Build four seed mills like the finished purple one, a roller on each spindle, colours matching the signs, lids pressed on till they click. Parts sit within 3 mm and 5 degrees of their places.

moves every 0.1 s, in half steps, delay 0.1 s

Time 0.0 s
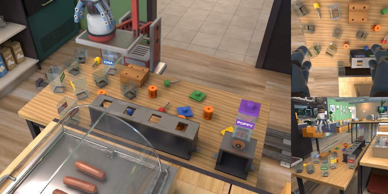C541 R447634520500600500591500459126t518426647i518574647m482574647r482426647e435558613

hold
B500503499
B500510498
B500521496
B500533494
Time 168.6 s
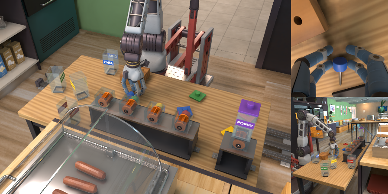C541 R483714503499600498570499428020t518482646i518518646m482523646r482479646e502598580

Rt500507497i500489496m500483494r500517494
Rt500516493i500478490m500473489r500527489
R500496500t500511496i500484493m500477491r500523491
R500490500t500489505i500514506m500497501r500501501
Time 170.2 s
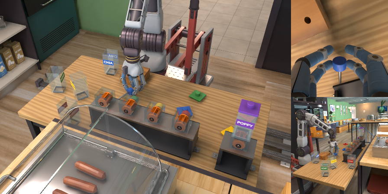C541 R483707503499600498571500429022t518481647i518519646m482521648r482478647e503597584

R478442486500474500500m500491497r500510497
R471438484499466501500
R471438481499462501500m500490497r500511497
R472440483501466501500m500490496
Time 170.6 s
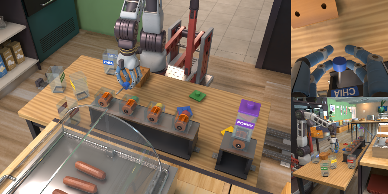C541 R478695499499600497582499443022t518481647i518519646m482521647r482478647e503597586

R475444485501472501500m500489496r500512496
R479460484500482500500
R485482479500490500500
R489498480m500488496r500513496
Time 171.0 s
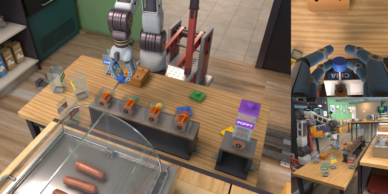C541 R473686496499600497591499459022t518481647i518519646m482521647r482479647e502597585

R495502489
Rm500487496r500514496
hold
hold
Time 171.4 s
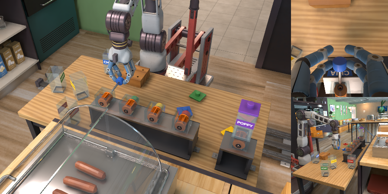C541 R472686494499600498591500459022t518481647i518519646m482521647r482479647e501597582

R495504489496502501500m500486496r500515495
R490508479493502504500
R489508477494500503500
R492504480m500485495r500516495
R493502484
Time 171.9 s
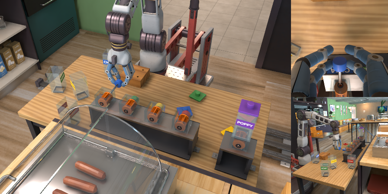C541 R471687491498600495591500459022t518481647i518519646m482521647r482479647e500598581

R496500487m500484495
R496500490r500517494
R494500491
Rm500483494
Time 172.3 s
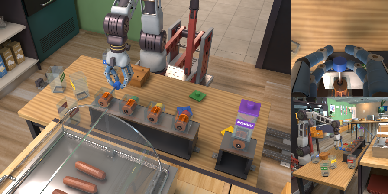C541 R470687488498600494591500459022t518481647i518519646m482521647r482479647e500598578

hold
Rm500482494r500518494
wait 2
R497500491m500481494r500519493
R493500482
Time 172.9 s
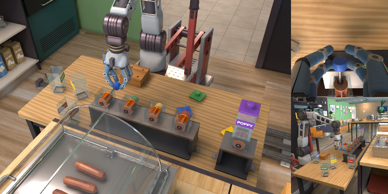C541 R469687487498600494591500459022t518481647i518519646m482521647r482479647e499598578

R488502470m500480493
R485500467r500520493
R484500466
R485500467
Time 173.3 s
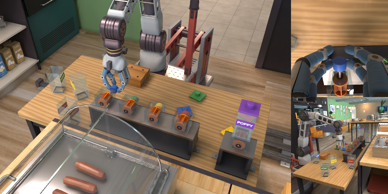C541 R467687481498600495591500459022t518481647i518519646m482521647r482479647e498600573

R488500473m500479492r500520492
R490500476r500521492
R492500483
R495500486m500478492
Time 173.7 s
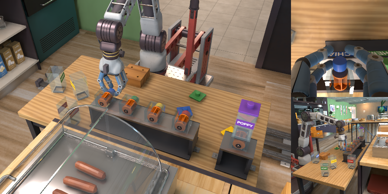C541 R464687476498600494591500459022t518481647i518519646m482521647r482479647e496602567

R496498493
R499500496r500522492
Rm500478491r500522491
Rm500477491
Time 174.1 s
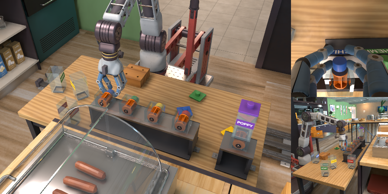C541 R464687475498600495591500459022t518481647i518519646m482521647r482479647e495602566

Rr500523491
Rt500497500i500504500m500481492r500519492
Rt500493500i500507500m500485493r500515493
Rt500490500i500510500m500489494r500511494
Rt500489500i500511500m500495495r500506495
Rt500490499i500511500m500500496r500501496
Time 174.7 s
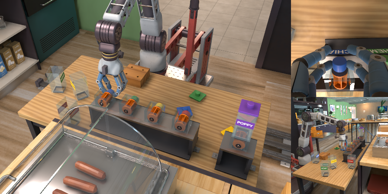C541 R464687475498600494591500459035t518474647i518525646m482521646r482479646e495602566

Rt500494500m500502498r500499498
Rt500497500m500504500r500496500
Rm500506501r500494501
Rm500509502r500491502
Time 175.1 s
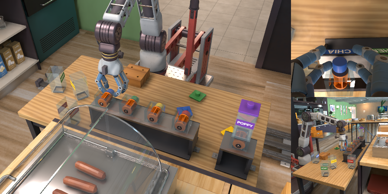C541 R464687474498600494591500459055t518465647i518535646m482523643r482477643e495602566

Rm500509503r500491503
Rm500507502r500492502
hold
Rm500502501
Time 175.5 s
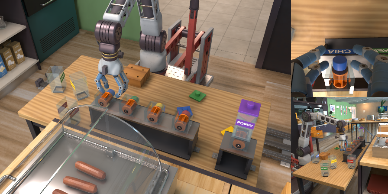C541 R464687474498600494591500459055t518465647i518535646m482534646r482466646e495602566

hold
hold
R505492514
R511482526
R515478530
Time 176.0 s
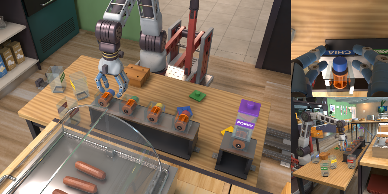C541 R464686476498600494591500459055t518465647i518535646m482535647r482465646e495602566

R512484524
R507490516
hold
hold
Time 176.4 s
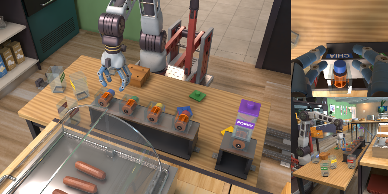C541 R466683480498600494591500459055t518465647i518535646m482535647r482465646e497600572

hold
R499496499
R499482499e499482499
R500464500e499464499
R500450500e500452500
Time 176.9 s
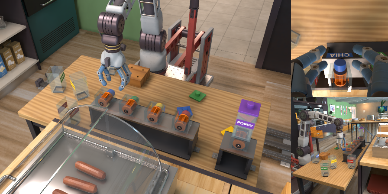C541 R466681480498600494591500459055t518465647i518535646m482535647r482465646e497599572

R500448500e500454503
R500450500e500454503
R501458501e500454500
R500476500e499464499
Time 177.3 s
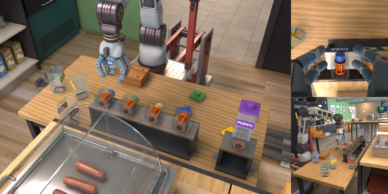C541 R466671480498600494591500459055t518465647i518535646m482535647r482465646e497590572

R500492500
hold
hold
hold
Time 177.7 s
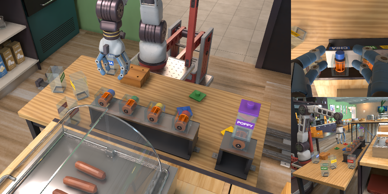C541 R466669480498600494591500459055t518465647i518535646m482535647r482465646e497585572

hold
R479504490t500498500i500502500m500502500r500498501
R455508480
R431512466501502499500t500495500i500505500m500505500r500495500
R417512461503504497500t500499500i500502500m500502500r500499500
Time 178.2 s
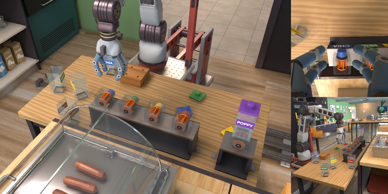C541 R462670478498600494591500459058t518463647i518536646m482536647r482463647e495586569

R407516456504504499500t500496500i500504500m500504500r500496500
R404516456504504499500t500494500i500506500m500506500r500494500
R406514455503504500500m500506500
R406516455503504500500
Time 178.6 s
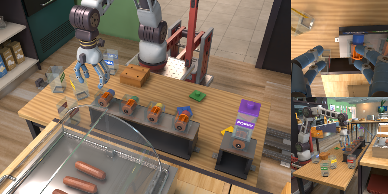C541 R442673469500600497590499456069t518457647i518542646m482542647r482458647e482595553

R410514456503504500500
R416516459504504499500
R434520469501504499500
R455530480
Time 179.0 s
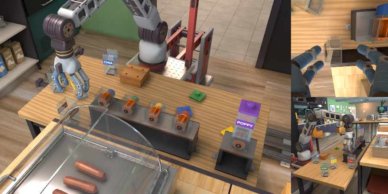C541 R426675461500600500589500454073t518455647i518544646m482544647r482456647e473604543

R479532490
R493534496
R500520500
hold
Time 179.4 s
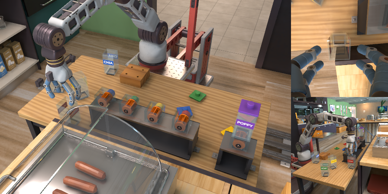C541 R420681459501600500589499454074t518455647i518544646m482545647r482455647e469608539

hold
R501500501
hold
hold
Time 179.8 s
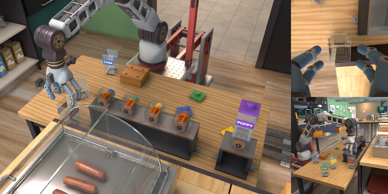C541 R420683459500600500589499453074t518455647i518544646m482545647r482455647e469608539

R500516500t500502500i500497500m500498500r500502500
R500532500500498500500t500507499i500490499m500491499r500509499
R500544500t500503500i500497500m500497500r500503500
R501538501t500507499i500491499m500491499r500509499
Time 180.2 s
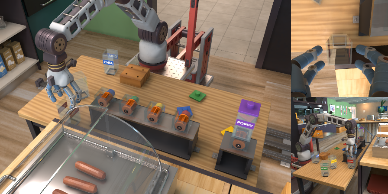C541 R420687459500600500589499454064t518459646i518539646m482540646r482460646e469609539

R500528500t500518497i500476495m500476495r500524495
R500516500t500502500i500497500m500497500r500503500
Rt500503500i500494500m500493500r500507500
R500508500t500517497i500475494m500475494r500525494
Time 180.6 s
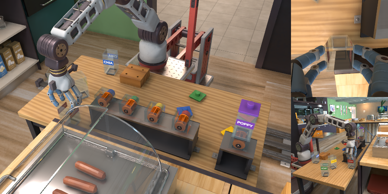C541 R420691459500600499589499454055t518464646i518535646m482535646r482464646e469609539

Rt500530491i500458484m500458484r500542484
Rt500533489i500454480m500454480r500547480
hold
R500500500
R500476500
R500446500500502500500
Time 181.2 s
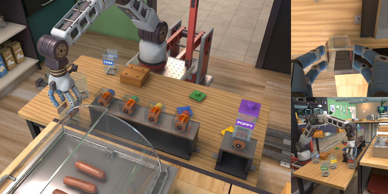C541 R420691459500600500589499454052t518466646i518533646m482533646r482466646e469609538

R500410500500506500500
R501394501500512500500
R507384499499520499500
R516384496499528499500
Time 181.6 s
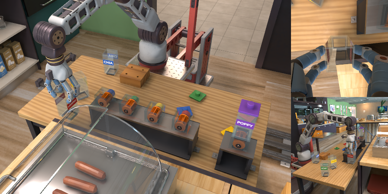C541 R420676459500600500587499451052t518466646i518533646m482533646r482466646e469608540

R534396492499534499500
R551412489499538499500
R572434483497540497500
R585454479497540497500
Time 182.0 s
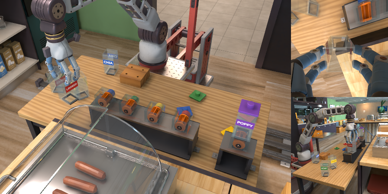C541 R427655457501600498574498433052t518466646i518533646m482533646r482466646e472606540

R597472476497540497500
R599486476497540497500
R601496475499540496500
R601496475497540497500
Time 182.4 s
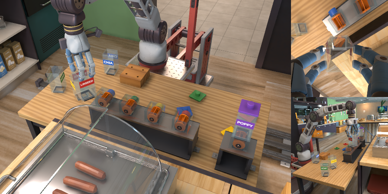C541 R445649453502600496552496415052t518466646i518533646m482533646r482466646e481603541

R602498473499540496500
R602494476496540496500
R601498475497540494500
R601496475497540494500
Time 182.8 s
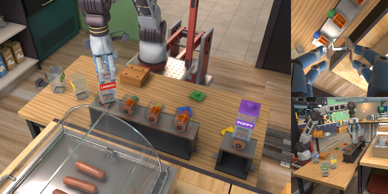C541 R466648447502600494526494404052t518466646i518533646m482533646r482466646e490600541

R602500473499540496500
R601498475499540496500
R601496475497540494500
R601496475497540494500
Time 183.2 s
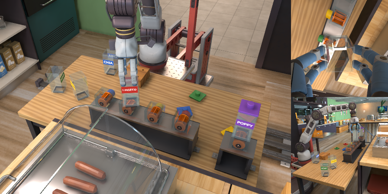C541 R489648442503600492494492400052t518466646i518533646m482533646r482466646e500600539

R604496475497538494500
R608498473497536494500
R609498472497532494500
R608496473499524496500
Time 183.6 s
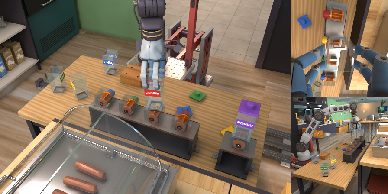C541 R507647437504599490471491405052t518466646i518533646m482533646r482466646e506602537

R594498476500516497500
R574500481
R543512489
R517520497
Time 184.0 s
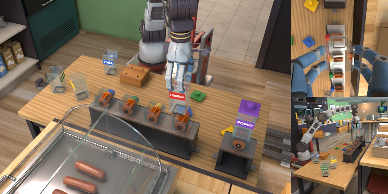C541 R527647432504599489459491409051t518466646i518533646m482533646r482466646e514607531

R503514500
R500506500
hold
hold
